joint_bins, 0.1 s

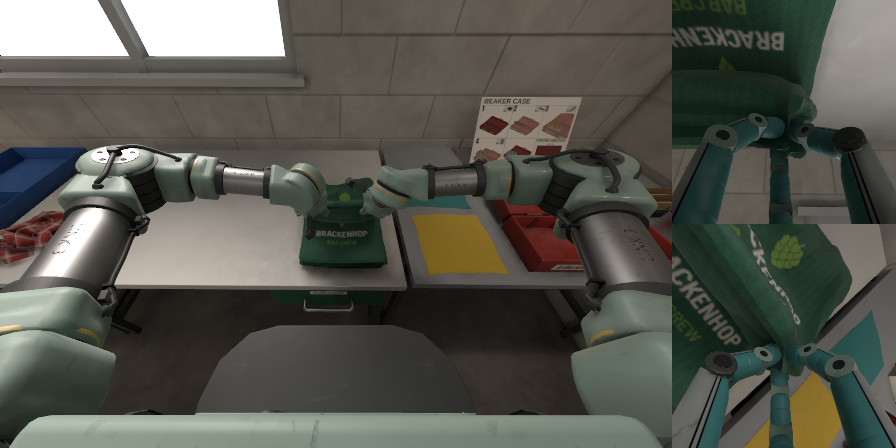R joints 90 30 -105 109 -158 86 -56, 594 -115 987, 59 1 -81, 42 -85 30, 4, tips 0 -10 146, 6 5 146, -11 1 147. L joints 89 23 -103 106 74 -91 60, 594 67 987, 59 0 -80, -41 86 -31, 5, tips 0 10 145, 11 -2 143, -5 -9 144. Torso joints 434. Base. Head 0 49. Camera 106 0 1467, 66 0 -75, 0 -100 0

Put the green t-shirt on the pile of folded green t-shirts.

125 128 126 133 122 130 133 79 128 128 128 128 128 128 128 128 128 125 128 126 132 125 127 133 58 128 128 128 128 128 128 128 128 128 128 128 128 128 128 128
